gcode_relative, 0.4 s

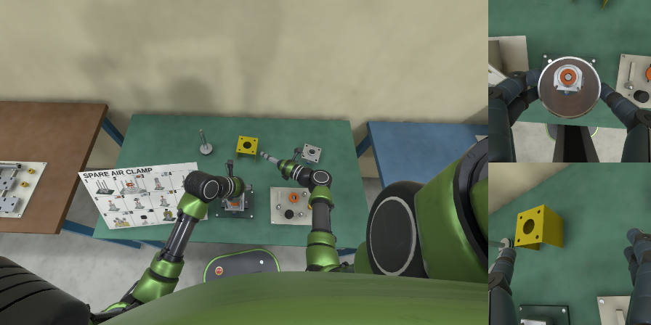R 507 -236 147, 73 11 -68, -25 -88 -41, 126, tips 0 -75 146, 12 74 147, -12 74 147. L 388 -27 226, 35 -7 -93, -22 -97 -1, 62, tips 0 40 145, 12 -39 147, -12 -39 147. Base. Camera 94 -12 1001, 44 -8 -89, -19 -98 0

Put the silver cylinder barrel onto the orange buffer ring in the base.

T2 G91 G1 X0.6 Y-0.2 Z-56.3 A0.0 B0.0 C0.0 S47.3
